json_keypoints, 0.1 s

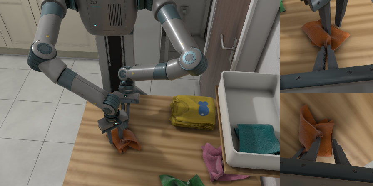R 627 56 28, 0 1 -100, 51 -86 -1, 40. L 547 95 29, 63 -5 -78, -7 -100 0, 7. Base. Camera 1388 198 1184, -68 -2 -74, -2 100 -1
{"right": {"points": [627.0, 55.2, 148.4, 611.3, 81.7, 28.6, 642.2, 30.1, 28.3]}, "left": {"points": [471.6, 101.1, 122.1, 546.0, 81.8, 29.0, 547.9, 108.8, 28.9]}, "base": [0.0, 0.0, 0.000]}

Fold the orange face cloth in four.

{"right": {"points": [625.0, 58.6, 140.5, 609.1, 85.3, 20.7, 640.2, 33.5, 20.3]}, "left": {"points": [472.4, 101.5, 119.2, 545.4, 83.5, 24.8, 547.2, 108.8, 24.7]}}
